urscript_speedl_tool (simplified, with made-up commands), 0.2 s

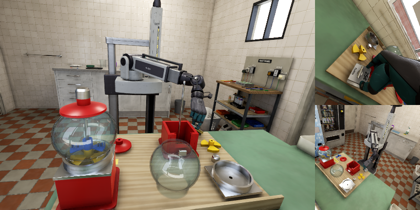R 216 333 706, -19 98 -5, 10 -3 -99, 20, tips 14 19 122, 16 76 123, 7 32 72, -8 29 67, -17 30 58. Base. Camera 401, 2 32 95, 100 -6 0

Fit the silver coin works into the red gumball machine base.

speedl(in_tool([0.012, 0.007, -0.013, -0.19, -0.64, -0.15]), a=5)
rq_move(240)
set_thumb([0.000, 0.000, 0.000])
set_index([0.000, 0.000, 0.000])
set_middle([-0.001, -0.002, -0.008])
set_ring([0.001, -0.002, -0.008])
set_little([-0.001, 0.001, -0.005])
set_base([0.000, 0.000, 0.00])
